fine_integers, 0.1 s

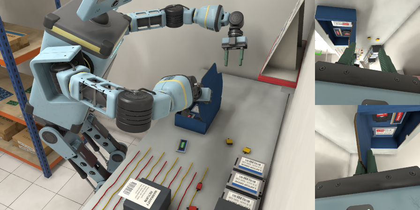R 539 -46 155, 39 61 -69, -92 33 -23, 2. L 666 194 221, -2 -64 -77, 92 -32 25, 56. Base. Camera 477 -1034 806, -11 82 -57, 99 14 -1
53868,-4601,15484,-14487,18517,3355,244,66561,19422,22130,21141,13696,-5178,5623,0,0,0

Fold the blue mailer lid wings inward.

53657,-4485,15479,-14579,18317,3107,4,66395,17508,19430,21147,13694,-5181,5623,1,0,1
